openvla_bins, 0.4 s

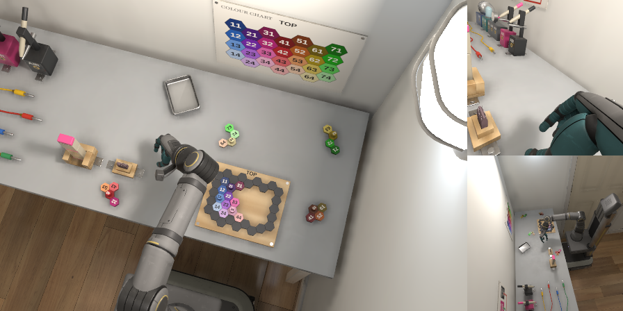R -196 2 1332, -47 38 80, -23 -92 31, 16, tips 12 19 104, 12 59 106, 5 36 62. Base. Camera 2144, 0 -30 -95

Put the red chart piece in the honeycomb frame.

70 168 118 131 122 97 51 128 128 128 128 128 128 128 128 128 128 128 128
